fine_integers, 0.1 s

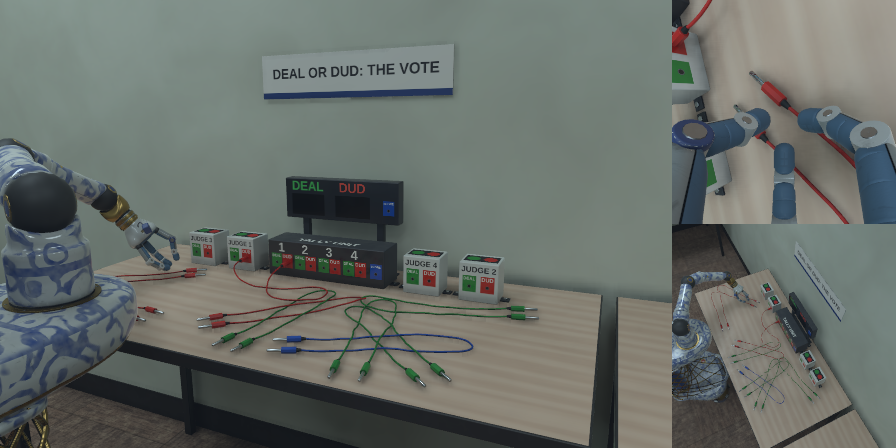R 596 229 53, 36 -52 -77, -44 63 -64, 26, tips 0 -21 147, 18 11 147, -18 11 147. Base. Camera -569 -875 489, 88 43 -21, 44 -90 -2
59648,22853,5258,-8308,26523,-9542,2627,0,-2105,14651,1806,1071,14665,-1837,1090,14674,0,0,0

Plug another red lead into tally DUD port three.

61404,20503,3465,-8291,26537,-9495,2643,0,-2056,14655,1830,1052,14671,-1811,1091,14602,10,1,-1
